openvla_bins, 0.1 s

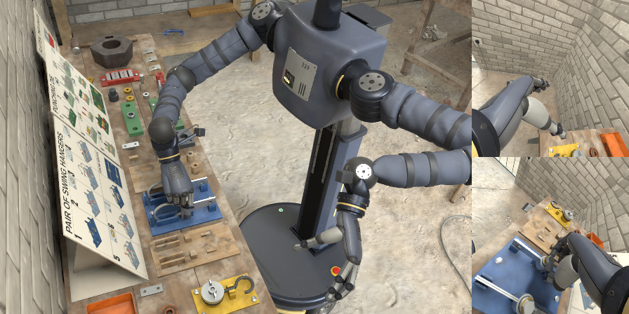R -145 131 1254, -3 72 69, 43 63 -64, 4, tips 18 33 106, 18 59 107, 7 45 63, -10 43 56, -22 41 51. L 158 230 894, -75 64 18, -49 -71 50, 96, tips 15 12 123, 21 -106 124, 4 -106 125, -13 -107 122, -28 -104 102. Base. Camera 1025, 3 -72 -69

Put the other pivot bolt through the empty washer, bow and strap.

128 128 129 127 156 155 0 128 128 128 128 128 128 128 128 128 128 128 128 128 128 128 128 128 128 128 128 128 255 128 128 128 128 128 128 128 128 128 128 128 128 128 128 128 128 128 128
